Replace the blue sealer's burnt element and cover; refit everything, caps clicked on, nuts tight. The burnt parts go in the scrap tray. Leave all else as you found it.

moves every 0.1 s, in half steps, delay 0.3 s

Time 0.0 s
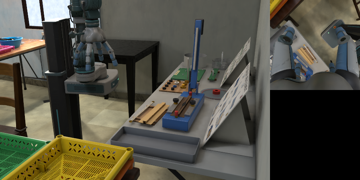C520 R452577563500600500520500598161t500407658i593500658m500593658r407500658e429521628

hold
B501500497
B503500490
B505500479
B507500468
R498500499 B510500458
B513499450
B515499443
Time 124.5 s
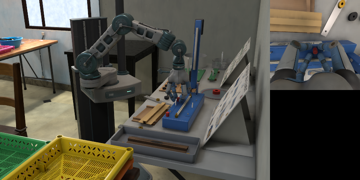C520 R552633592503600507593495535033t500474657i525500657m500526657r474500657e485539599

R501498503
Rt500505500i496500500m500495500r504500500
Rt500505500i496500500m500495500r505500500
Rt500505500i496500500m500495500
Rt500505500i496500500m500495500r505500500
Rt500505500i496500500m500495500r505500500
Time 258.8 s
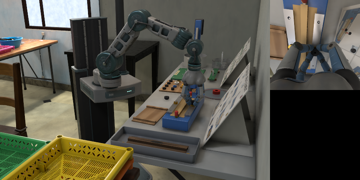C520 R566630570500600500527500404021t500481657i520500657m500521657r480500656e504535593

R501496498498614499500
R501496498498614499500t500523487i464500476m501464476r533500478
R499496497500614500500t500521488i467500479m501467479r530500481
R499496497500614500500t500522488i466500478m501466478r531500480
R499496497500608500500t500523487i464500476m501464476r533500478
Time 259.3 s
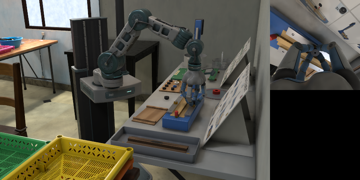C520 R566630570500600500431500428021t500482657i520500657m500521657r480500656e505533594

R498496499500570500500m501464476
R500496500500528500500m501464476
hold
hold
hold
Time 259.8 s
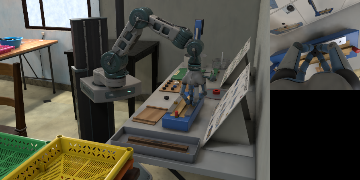C520 R566630570500600500400500500021t500481657i519500657m500521657r480500656e506532594

hold
R498494499
Rm501464476
Rm501464476
Rm501464476
Rm501464476
Rm501464476
Rt500512494i481500490m501481490r518500491
R500492500t500501500i501500500m500501500r501500500
Rt500498500i502500500m500502500r498500500
Rt500496500i504500500m500504500r496500500
Rt500491499i508500499m500507499r492500499
Rt500491500m500507500r491500500
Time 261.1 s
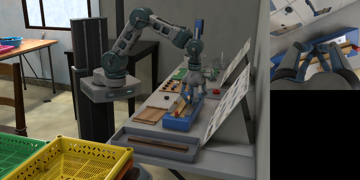C520 R566629570500600500400500501024t500480658i521500658m500523658r478500657e506532595

Rt500494500m500504500r496500500
Ri502500500
R498490499
R498472499
R494458508500494500500
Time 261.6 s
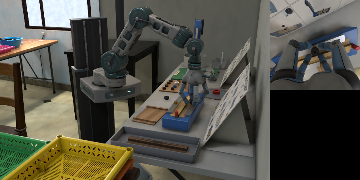C520 R566629570500600500400500502041t500470657i529500657m500530657r470500657e506532595

R484458524500482500500
R472468540500458500500e457482517
R463484555500428500500e451482519
R458496562500408500500e453482520
R461500564500398500500
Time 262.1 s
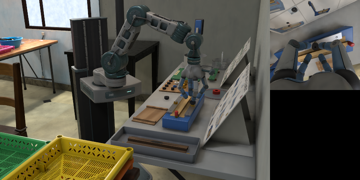C520 R564621573500600500400500492041t500470657i529500657m500530657r471500657e500528598

R462502562502396501500
R464502563501394503500
R469504565500394500500
R471506566502394501500
R473506567502394501500
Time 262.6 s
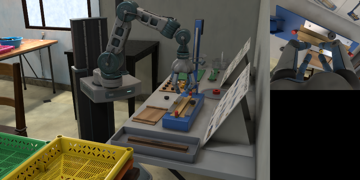C520 R553620589500600500442500418041t500470657i529500657m500530657r471500657e488524603

R477508569501394503500
R480510570499394502500
R483514569500394500500
R486516568502394501500
R487518569502396501500
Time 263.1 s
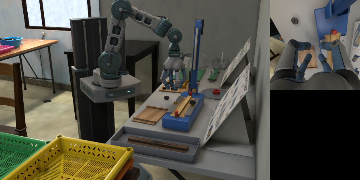C520 R546622607500600500537500407041t500470657i529500657m500530657r471500657e482522608

R492524569502396501500
R494530565500394500500
R494538559500400500500
R495548553500414500500
R496550540500438500500
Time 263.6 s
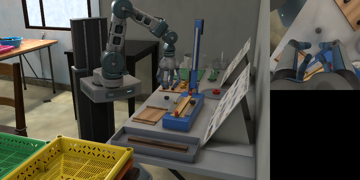C520 R543627626500600500598500479041t500470657i529500657m500530657r471500657e485522612

R499544522500466500500
R498530508502488501500
R499514502
hold
hold
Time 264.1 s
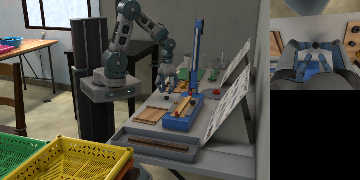C520 R542639636500600499593500536041t500470657i529500657m500530657r471500657e493525618

hold
hold
hold
R501502498
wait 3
R499514502e504510500
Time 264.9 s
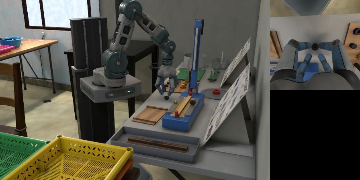C520 R542640636500600500593500536041t500470657i529500657m500530657r471500657e494525618

R499530502
R500536500
R502532501
R500520500
hold
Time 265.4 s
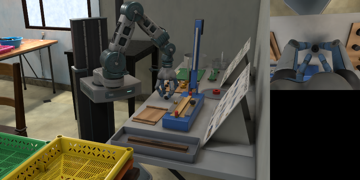C520 R542645636500600500593500536041t500470657i529500657m500530657r471500657e496527619

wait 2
Rt500504500i496500500m500495500r504500500
hold
Rt500504500i496500500m500495500r504500500
Rt500505500i496500500m500495500r504500500
Ri496500500m500495500r504500500
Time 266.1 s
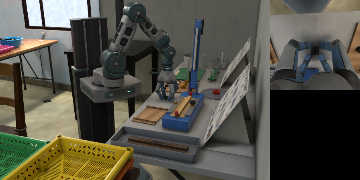C520 R542648636500600500593500536037t500472657i528500657m500528657r472500657e498528619

Rt500505500i496500500m500495500r504500500
Rt500505500i496500500m500495500r504500500
Rt500499500i501500500m500500499r504500500
Rt500504498i495500498m500494497r505500498
Rt500511494i484500492m500482491r515500492
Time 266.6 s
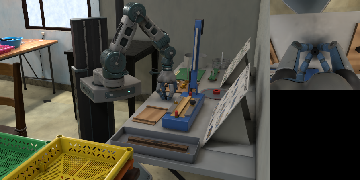C520 R542648636500600500593500536024t500479658i522500658m500521658r478500658e498528619

Rt500515493i478500489m500477489r520500489
hold
Rm500479489
hold
hold
R500482500t500514493i479500489m500478488r520500489
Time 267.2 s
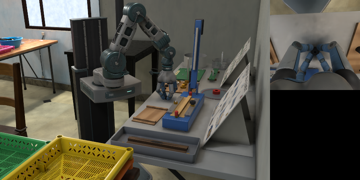C520 R542648636500600500593500536022t500480657i521500657m500520657r480500657e498528619

R499462497500496500500i478500488m500477487
R501442485500480500500t500515493r521500488
R503432466500460500500t500516492i476500487m500475486r523500487
R506436441500434500500t500518491i473500485m500472484r525500485
R506450421500410500500t500518490i472500483m500471482r526500484
R508464409500398500500
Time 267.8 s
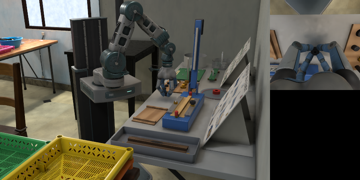C520 R542639634500600500589500545021t500480657i521500657m500520657r481500657e490524615

R508474402500396500500
R507482400498396499500
R507488400498396499500
R507492400498396499500
R509496400498400499500
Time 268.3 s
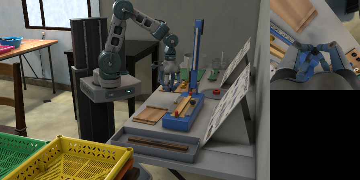C520 R544627612500600501525499597021t500480656i520500657m500520657r481500656e483523607

R508498409498412499500
R507498419498430499500
R505498438498458499500
R504500458498482499500
R501500478498494499500
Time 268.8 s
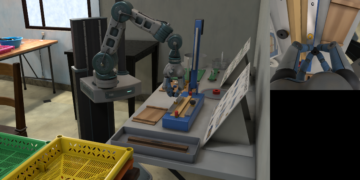C520 R546626586500600501442499581021t500480656i520500657m500520657r481500656e485526599

R501500494
hold
hold
hold
R499500502500480500500
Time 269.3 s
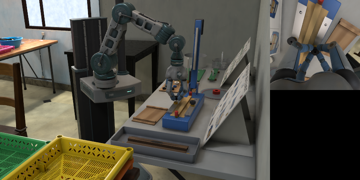C520 R547626578500600500431500572021t500480656i520500657m500520657r481500656e486527597

R499504502500464500500
R500512500500474500500
R500518500500490500500
hold
R500508500
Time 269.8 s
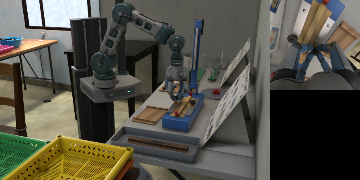C520 R547627579500600500420500561021t500480656i520500657m500520657r481500656e486527597

hold
hold
R501500498500516500500t500520490i469500481m501468479r529500481
R501500498500530500500t500521488i467500478m501465476r532500479
R501500498500530500500t500522488i466500478m501465476r532500478
